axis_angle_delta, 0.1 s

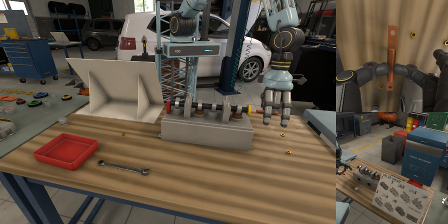R 699 211 72, 8 -5 -100, 91 -39 9, 5, tips 0 -17 159, 30 95 176, 0 11 161, -30 95 176. Base. Camera 1221 -312 394, -87 16 -47, 18 98 0

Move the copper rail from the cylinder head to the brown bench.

position: 0.1 -0.1 -4.1; rotation: 0.52 -0.86 -0.01 0.3; gripper: 0.0; thumb: 0.0 1.4 -0.9; index: 0.0 0.0 0.0; middle: 0.0 -2.1 -1.4; ring: 0.0 0.0 0.0
base: 0.0 0.0 0.0
